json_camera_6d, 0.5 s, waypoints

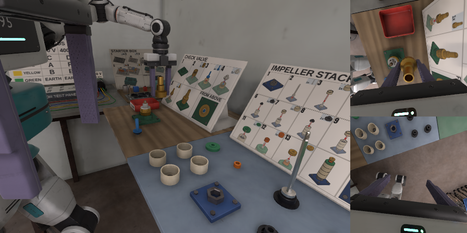R -122 24 206, -2 92 38, 3 38 -92, 128. L -65 -104 814, -3 93 38, 89 -14 43, 55. Base. Camera 330, 2 -92 -38
{"right": {"position": [-0.122, 0.024, 0.206], "rotation": [0.999, 0.009, 0.040, 0.034, 0.382, -0.923], "gripper": 0.128}, "left": {"position": [-0.065, -0.104, 0.814], "rotation": [-0.456, -0.350, 0.818, 0.889, -0.143, 0.435], "gripper": 0.055}, "base": [0.000, 0.000, 0.000]}

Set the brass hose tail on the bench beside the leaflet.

{"right": {"position": [-0.122, 0.024, 0.206], "rotation": [0.999, 0.009, 0.041, 0.034, 0.383, -0.923], "gripper": 0.128}, "left": {"position": [-0.032, -0.040, 0.862], "rotation": [-0.456, -0.349, 0.819, 0.890, -0.153, 0.430], "gripper": 0.041}, "base": [0.000, 0.000, -0.001]}
